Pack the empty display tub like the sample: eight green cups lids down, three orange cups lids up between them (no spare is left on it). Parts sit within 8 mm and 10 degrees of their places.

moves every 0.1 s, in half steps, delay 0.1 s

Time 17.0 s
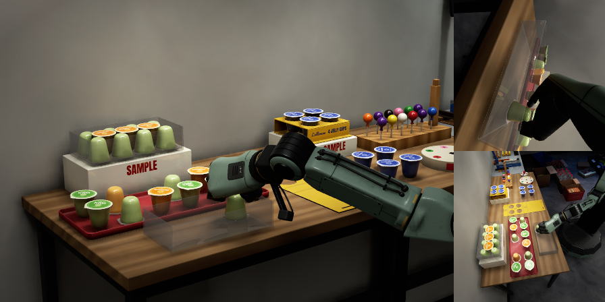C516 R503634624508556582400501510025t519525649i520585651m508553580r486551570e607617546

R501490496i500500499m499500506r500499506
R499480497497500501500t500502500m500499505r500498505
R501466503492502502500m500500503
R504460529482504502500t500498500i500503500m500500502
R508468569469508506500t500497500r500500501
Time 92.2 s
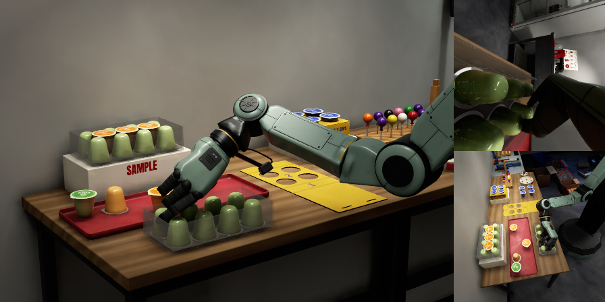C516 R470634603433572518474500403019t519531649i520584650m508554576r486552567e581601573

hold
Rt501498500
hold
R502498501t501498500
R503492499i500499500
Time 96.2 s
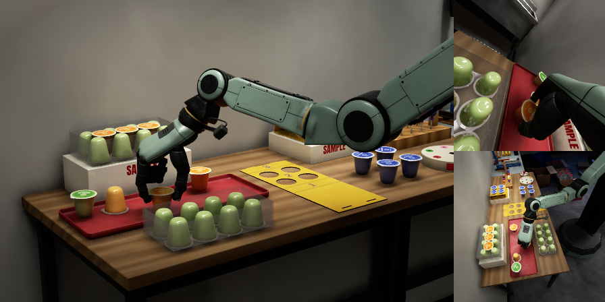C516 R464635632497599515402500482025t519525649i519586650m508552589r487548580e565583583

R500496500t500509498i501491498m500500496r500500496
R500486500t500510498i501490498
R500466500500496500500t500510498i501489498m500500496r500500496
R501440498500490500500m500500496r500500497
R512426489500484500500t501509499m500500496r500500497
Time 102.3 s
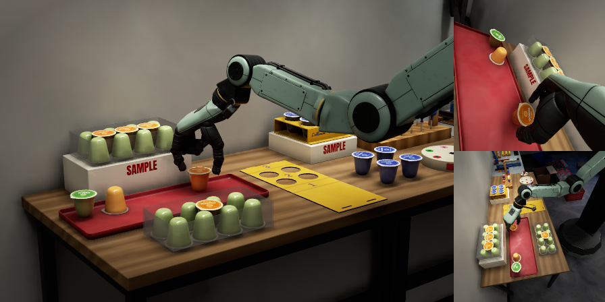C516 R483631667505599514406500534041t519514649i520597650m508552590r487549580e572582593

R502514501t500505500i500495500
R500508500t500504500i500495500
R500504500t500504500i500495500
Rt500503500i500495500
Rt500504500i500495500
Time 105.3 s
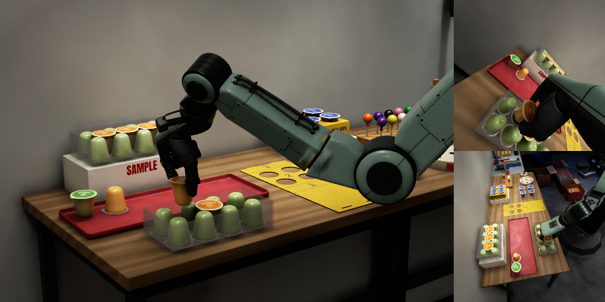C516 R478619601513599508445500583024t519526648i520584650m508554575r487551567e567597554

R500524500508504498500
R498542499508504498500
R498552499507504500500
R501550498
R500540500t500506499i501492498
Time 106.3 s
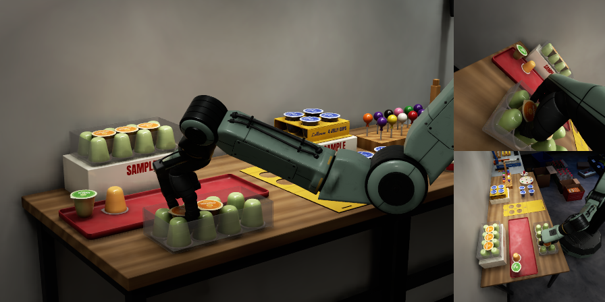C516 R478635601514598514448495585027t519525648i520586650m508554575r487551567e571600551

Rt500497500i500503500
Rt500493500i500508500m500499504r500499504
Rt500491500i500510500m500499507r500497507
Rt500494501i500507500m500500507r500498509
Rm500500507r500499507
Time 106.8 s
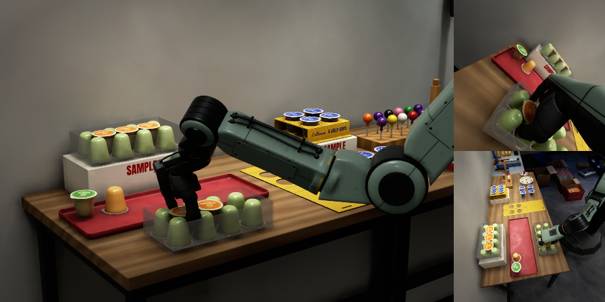C516 R478635601514598514448495585036t519518648i520593650m508553579r487550571e571600551

Rm500500506r500500505
R500492500m500499506r500500503
R500480500
R499460502497502508500r500500501
R494446508492504519500t500502500i500498500
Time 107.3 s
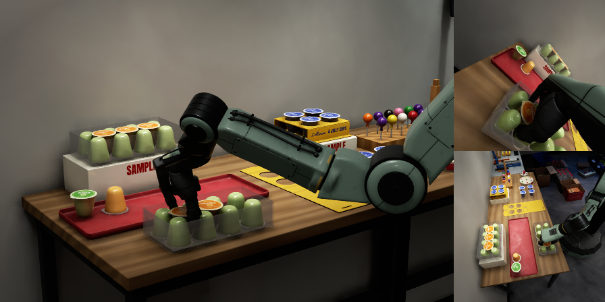C516 R478633601514598514448495585040t519515649i519596650m508553589r487549579e570600551

R481452531485506533500t500505500i500495500
R469470552477506545500
R462490562473506550500t500501500i500499500
R459504564474508552500t500505499i500495499m500500499r500500499
R458510561475510553500t500501500i500499500m500500501r500500501
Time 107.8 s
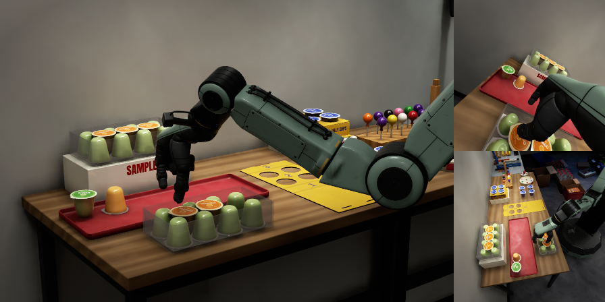C516 R470623610482598498454494588034t519520649i520592650m508553589r487549579e573601559

R459514559475508553500t500503500i500497500m499500500r500499500
R458518561475508553500t500499500i500502500m500500501r500500501
R458520561475510553500i500501500
R459518559474508552500
R461518556476508549500
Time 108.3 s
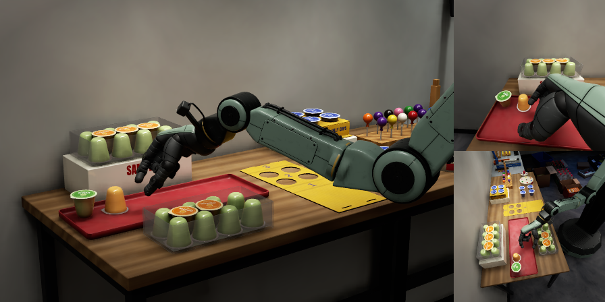C516 R456625626437575479464496593031t519521649i520591650m508553589r487548580e579601568

R465516551483508539500
R469514542488506528500
R477508530494504515500
R486506520498504506500
R493504510
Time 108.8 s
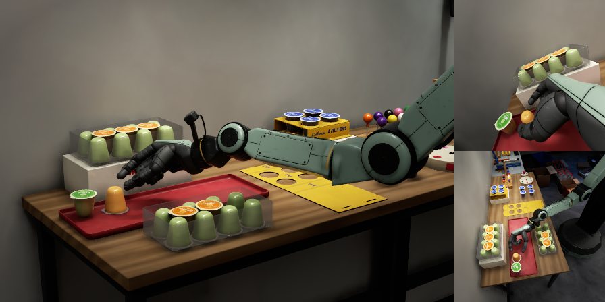C516 R445627638416548473469500595032t519521649i520591650m508553590r487549580e575595576

hold
hold
hold
hold
R496516499
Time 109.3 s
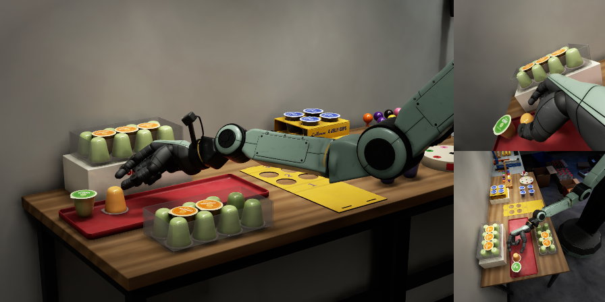C516 R445628640416547474470500595032t519521649i520591650m508553590r487549580e573594577

R491530496
R485538494
R485540494t500502500i500499500
R488532496t500505500i500495500
R492522497t500505500
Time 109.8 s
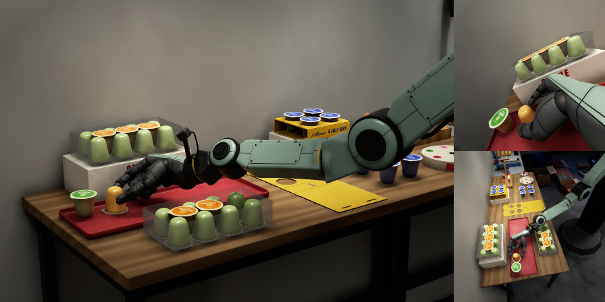C516 R442637638416547473470500595031t519522649i520591650m508553590r487549580e569590578

R496512499t500505500i500495500
R497508501t500504500i500495500
Rt500504500
Rt500500499i500499500
Rt500504499i500496499m500500499r500500499
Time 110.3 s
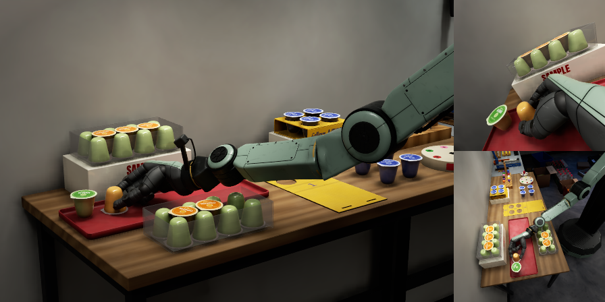C516 R440639638416547474470500595023t519527649i520585650m508553590r487549580e567587580

Rt501508498i501493498m500499496r500500496
Rt501510498i501491498
Rm500500496r500500496
R500498500i501491499m500500496r500500497
R501488498m500500496r500500497
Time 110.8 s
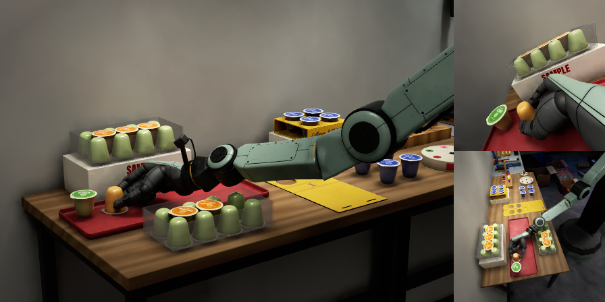C516 R440639638416547474470500595021t520528648i520584649m508552585r487549576e567587580

R501476498t500509499m500500496r500500497
R500460500500498500500m500500496r500501497
R500446500501498498500
R510442500502500494500m500500496r500501497
R524446497505500489500
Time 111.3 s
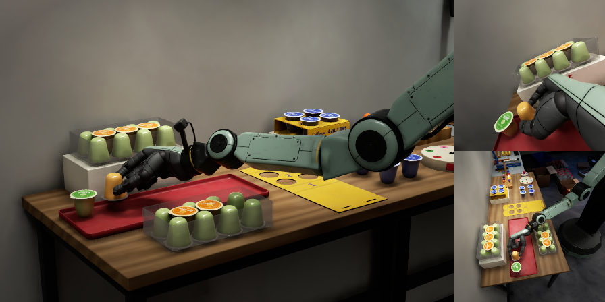C516 R441629638417548473469500595020t519528649i520584650m508552579r487550571e569590578

R541456497510498482500t501509498m500501498r500501497
R555464494513496470500
R565472494517494461500
R573480492521492456500
R579486491523492453500
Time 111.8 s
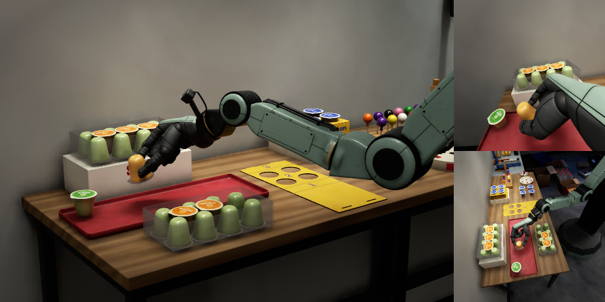C516 R456620637433571479467496594021t519528648i520584650m508553576r487551568e577598574

R580490490522492450500
R578492488524492448500
R578496488524492448500
R578500488522492447500
R578500488523492445500
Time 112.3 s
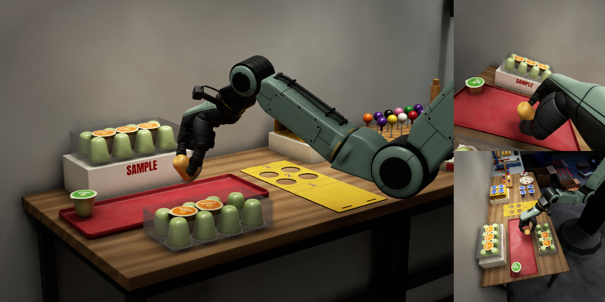C516 R481619636474597496459493591021t519528648i520584650m508553576r487551568e579600570

R578500488525492447500
R577502487524492448500
R578504486522492447500
R580506487523492445500
R580506490523492445500
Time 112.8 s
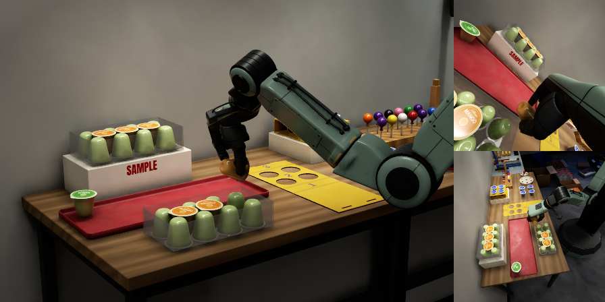C516 R505618634521596519451494587021t519528648i520584650m508553576r487551568e579603564

R581508488522492447500
R581516488520494453500
R579538491515496464500
R568556493509496477500
R538566497
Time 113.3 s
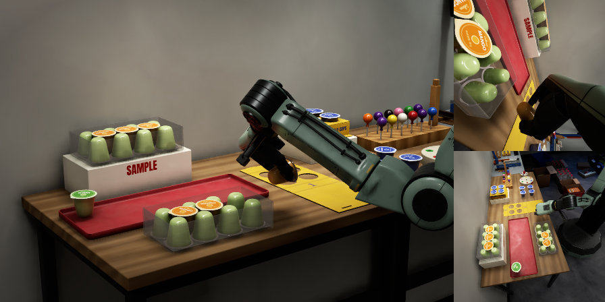C516 R529624632554576536446499584021t519528648i520584650m508553576r487551568e589609556

R513562499
R501550498499500497500
R498536499
R498524499
R500516500
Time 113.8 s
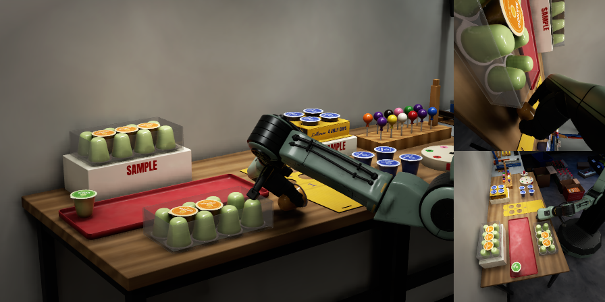C516 R533637632557573537445500584021t519528648i520584650m508553576r487551568e596613553

R500510500
R500506500t501506499i501494499r500501500
R500504500t500501500i500499500r500501500
Rt500499500i500501500r500499500
Rr500499500
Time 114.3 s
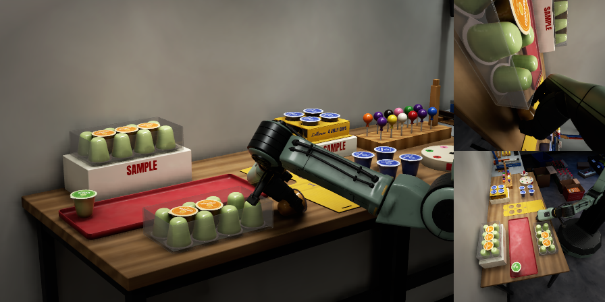C516 R533640632557573537445500583023t519527649i520585650m508553576r487551568e596613552

Rt500499500i500501500
Rt500499500i500501500
Rt500496500i500504500
Rt500492500i500508500m500499505r500499504
Rt500490500i500509500m500499508r500499506
Rt500491500i500509500m500499509r500498508
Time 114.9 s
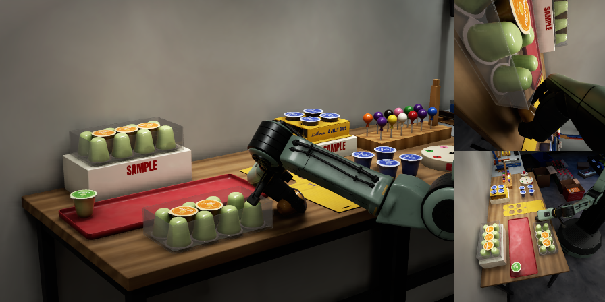C516 R533640632557573537445500583031t519521649i520591650m508552579r487550570e596613552

Rm499500507r500499507
Rm499501505r500499505
Rr500500503
R500500500498500503500r500500502
R502498501491500513500m500500501
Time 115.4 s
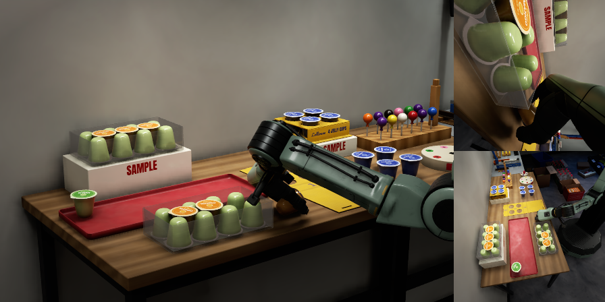C516 R533640632556574537445500583042t519514649i520598650m507553589r487548579e596613552

R505496503483500525500
R507494507476500535500
R506490512472498541500
R508488513469498544500
R509488511469500544500
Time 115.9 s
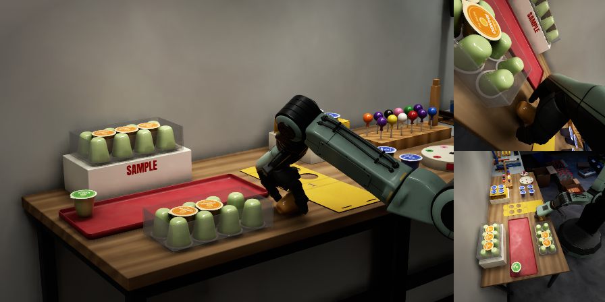C516 R533639633531593520444501583042t519514649i520598650m507553589r487548580e602614554

R512490511469500544500
R514494512469500544500
R515496510468500546500
R515500510468498546500
R513506509469498544500
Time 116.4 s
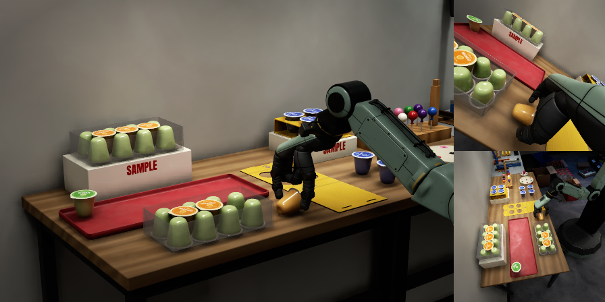C516 R535637635488599490443501582042t519514649i520598650m507553589r487548580e611616557

R513510509469500544500
R512514508469500544500
R510514507469500544500
R508512506469498544500
R507510505471498543500t500503500i500498500
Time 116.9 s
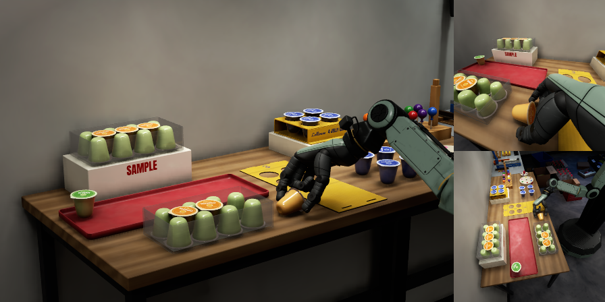C516 R536639636450578463442501581042t519514649i520598650m507553589r487548580e619617558

R505508503473500540500t500505500i500495500
R503506502477500533500t500505500
R502504501484500523500t500504500i500495500
R500504500490500515500t500504500i500495500
Rt500504500i500494500
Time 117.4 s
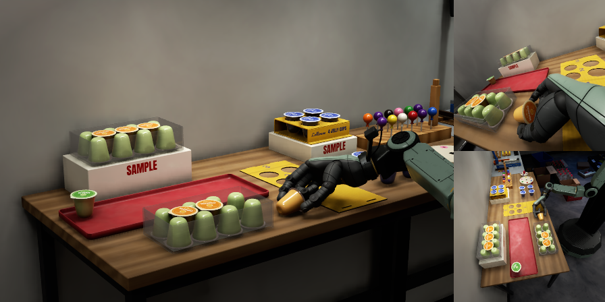C516 R536640636430550449441500580034t519519649i520593650m507553589r487548580e621616560

Ri500494500
Rt500503500i500494500
Rt500504500i500494500
Ri500494500
Rt501501500i500497499
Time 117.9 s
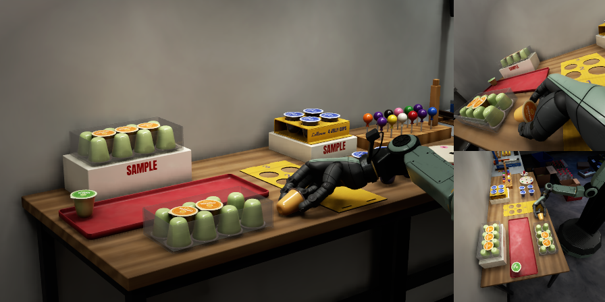C516 R536640636430549448441500580026t519524649i520586651m508552589r487548580e621616560

Rt501504499i501494498m500500499r500500499
R500496500t501509499i501491498m500500496r500500496
R500488500t501510498i501490498
R500474500502500497500m500500496r500500496
R498454499510500485500t500510498i501491498m500500496r500500497
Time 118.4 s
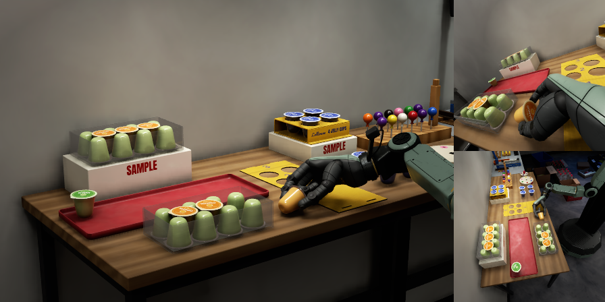C516 R536638636430549448441500580023t520526648i520583650m508553586r487548576e621616560

R495436497518500474500t500509499r500500497
R490430493524500465500m500500496r500501497
R484434489527500460500m500500496r500501497
R466444482531500458500
R452456474531500458500m500500497r500501497
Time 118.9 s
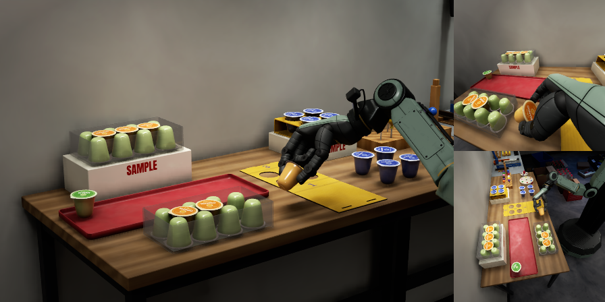C516 R534623635449577462441501581023t519526648i520582649m508553579r487549571e618616562

R444470469528500459500m500501497r500501497
R442484468528500459500
R439492468530500460500r500501498
R439496468530502460500
R439500465528502459500
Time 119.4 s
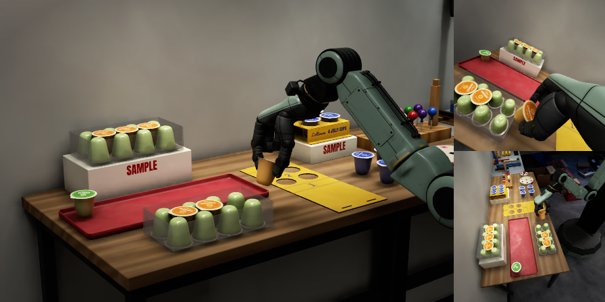C516 R520618627484598488442500582023t519526648i520582649m508554576r487551568e603613564

R437502464528500459500
R441502466528500463500
R446502470523500470500
R457502478514500480500
R470502484506500492500
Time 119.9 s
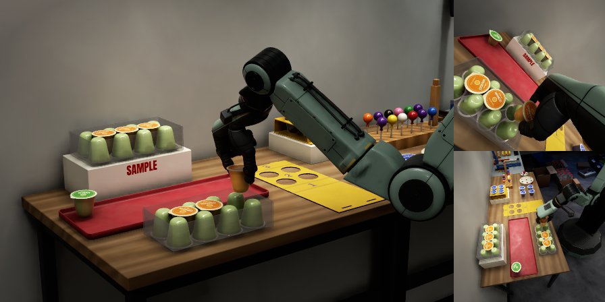C516 R505618619518598512443500582023t519526648i520582649m508554576r487551567e584606559

R486500493
hold
hold
R500500500500500500500
R500502500
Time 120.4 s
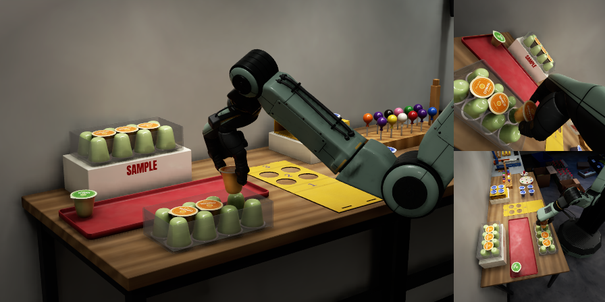C516 R502618617520597514443500582023t519526648i520582649m508554576r487551567e580605558

R502512501502500504500
R502524501504500508500
R502540501506500509500
R503550499504500508500
R501550498
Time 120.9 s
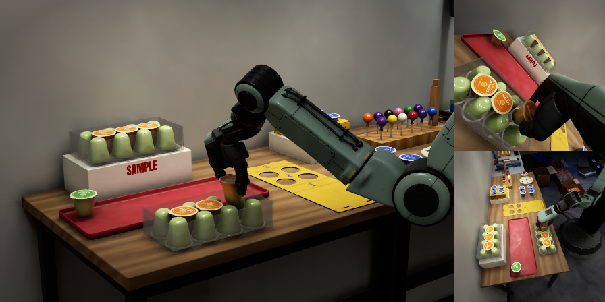C516 R502625618515597517443495582023t519526648i520582649m508554576r487551567e585607556

R500542500502500501500t501507499i501493499r500501500
R500530500t500502500i500498500r500501500
R500520500t500499500i500501500r500499500
R500510500r500499500
R502506501t500499500i500501500
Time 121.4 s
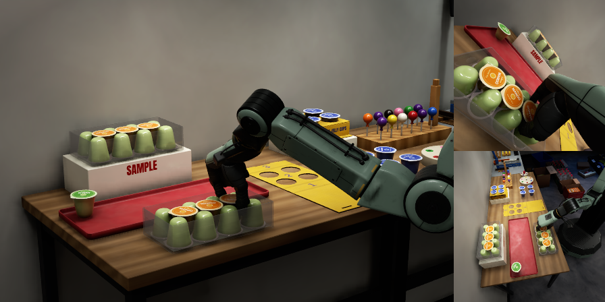C516 R502634618514597518443493582025t520524649i520584650m508554576r487551567e589610554

Ri500501500
Rt500497500i500503500
Rt499493500i499509500m500499504r500499504
Rt499489500i499514500m500499508r500499506
Rt499489500m500498509r500498509
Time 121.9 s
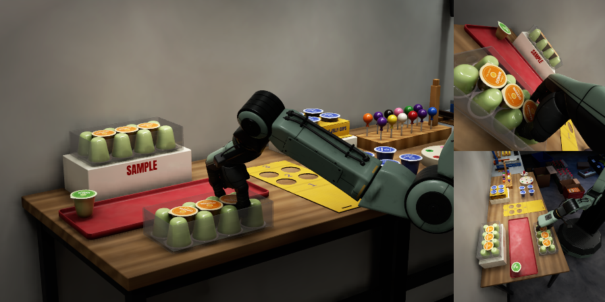C516 R502635618514597518444493582032t520520649i520590650m508553578r487550569e589610554

Rt499494500i500504500m500500507r500499507
Rm500500505r500499506
R501496498t499495500m500501504
R499488497r500500502
R501470496
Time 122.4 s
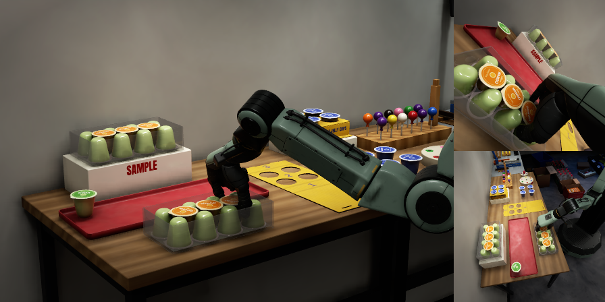C516 R502634618514597518444493582040t519515649i519596650m508552589r487548579e589610554

R503446495
R511426491t501498500i500504500
R527410482t501496500i500507500
R535404478t500498500
R536410476t500499500
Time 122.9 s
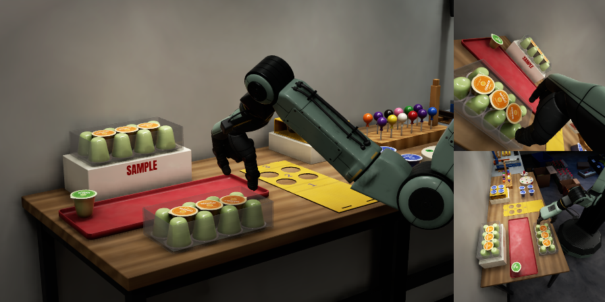C516 R506616615514597518443493582049t520509649i519601650m508553589r487548579e586609555

R531430480
R521452488
R512472494
R505488496
hold
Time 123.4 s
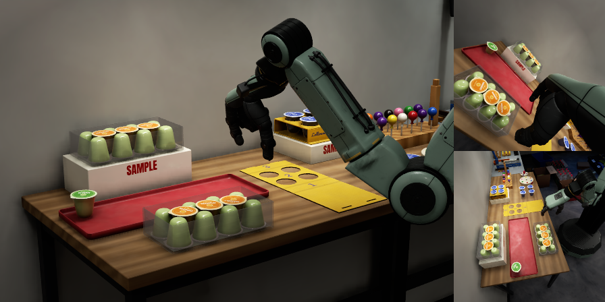C516 R512601611514597518443493582050t519509649i519603650m508553589r487548579e583607556

R500500500
hold
hold
hold
hold
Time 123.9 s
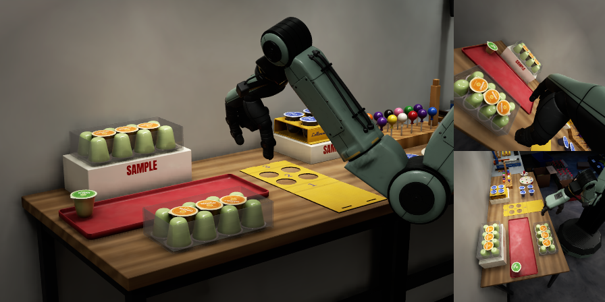C516 R513601611514597518443493582050t519509649i519603650m508553589r487548579e582606556

hold
hold
hold
hold
hold
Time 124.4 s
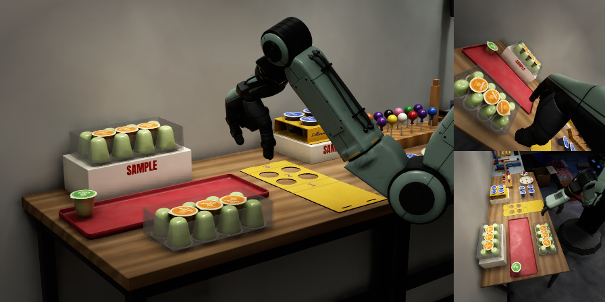C516 R513601611514597518443493582050t519509649i519603650m508553589r487548579e582606556

done
